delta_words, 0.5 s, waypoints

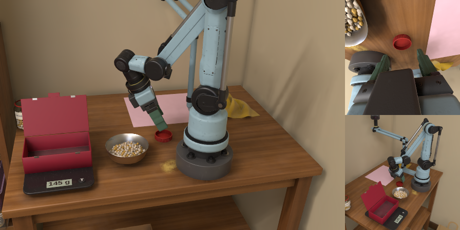R -13 562 998, 46 88 8, -19 0 98, 70. Camera 1450, 2 48 88, 100 -5 0

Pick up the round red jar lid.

R right 11 down 49 away 4
